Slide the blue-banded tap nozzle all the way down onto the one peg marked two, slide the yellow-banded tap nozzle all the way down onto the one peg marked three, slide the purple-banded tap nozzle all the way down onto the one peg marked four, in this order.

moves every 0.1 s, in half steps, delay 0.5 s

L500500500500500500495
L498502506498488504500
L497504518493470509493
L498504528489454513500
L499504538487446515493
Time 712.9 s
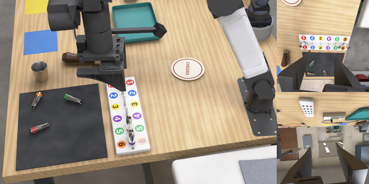C546 R508672583413543477530511405075 L486673427502600500503500400075

L497504540485440517500
L497504542485438519493
L497504540485438519500
L497504540485436519493
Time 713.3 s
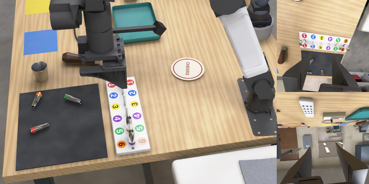C546 R508672583413543477530511405075 L485674430498600495520496402063

L497504540483438519500
L499506540483438519493
L501510538485438519500
L501516534485438517500
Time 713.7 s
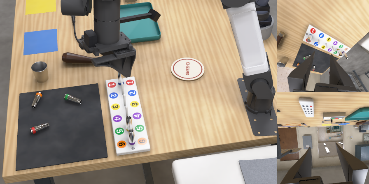C546 R508672583413543477530511405075 L485675438490598483559492420049

L502526526487448515500
L501538516491464509500
L500536506496482504500
L500528500498492500497
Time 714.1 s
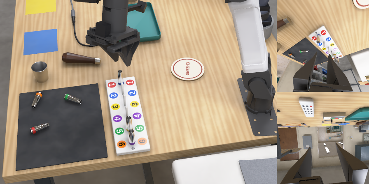C546 R508672583413543477530511405075 L484676446488594469588495453035

L500516498498498500497
hold
hold
L500506498
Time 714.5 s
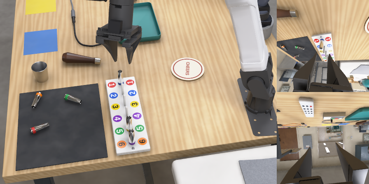C546 R508672583413543477530511405075 L484682450491591460598500478035

L494518494500496500500
L487530491500492500500
L489546487502492498500
L493554485
L497550488500498500500
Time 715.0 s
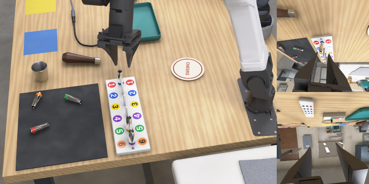C546 R508672583413543477530511405075 L484683449491591460598500479032

L497536492
L500522496
L500514496
hold
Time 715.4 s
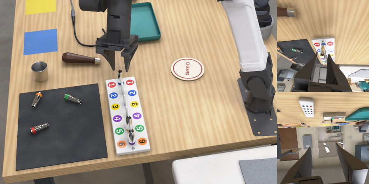C546 R508672583413543477530511405075 L482690448493592460598500483032

hold
L502504498500500498468
hold
hold
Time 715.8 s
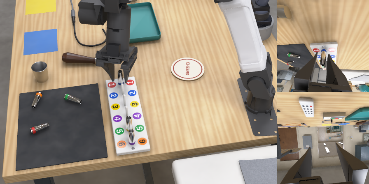C546 R508672583413543477530511405075 L481695447492592460599501483032

hold
L502502498
L500492498
L498476498
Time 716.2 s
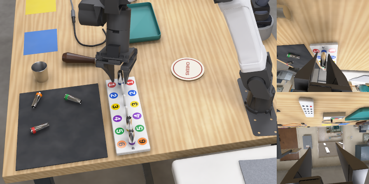C546 R508672583413543477530511405075 L481696446492592461599501483016

L494456498
L494444500
L496442500
L498444496500498502500
L502454480500492502500
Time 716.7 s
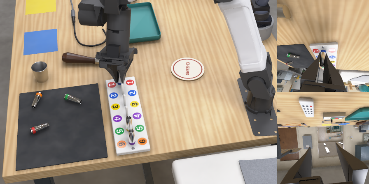C546 R508672583413543477530511405075 L481695446493592460599500483015

L505468460500486502500
L508490451500484502500
L509508457500486502500
L508516475
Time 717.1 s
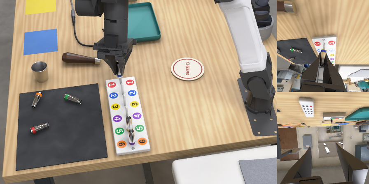C546 R508672583413543477530511405075 L481685446494591460599499483015

L503514488
L500506496
hold
hold
